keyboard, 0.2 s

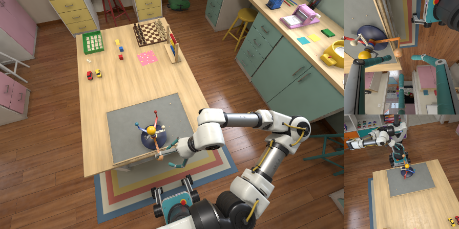R -36 698 101, -56 83 -9, -26 -28 -92, 68, tips 0 -41 199, 35 20 200, -35 20 200. Base. Camera 927, 0 91 42, 100 1 0

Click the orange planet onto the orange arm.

> d13 r20 s9 z3
